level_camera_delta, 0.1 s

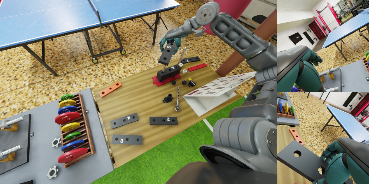R 174 394 502, 0 100 -1, -92 0 39, 50, tips 16 14 125, 24 78 125, 7 78 125, -10 43 55. L -481 392 -69, -27 92 28, 65 39 -65, 96, tips 15 12 123, 21 -106 124, 4 -106 125, -13 -107 122. Base. Head -45 60. Camera 758, 0 87 50, 100 0 0

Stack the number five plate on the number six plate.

R522496522501520500485t503545485i498477495m499478493r500500500 L500500501 B500500500 E500500
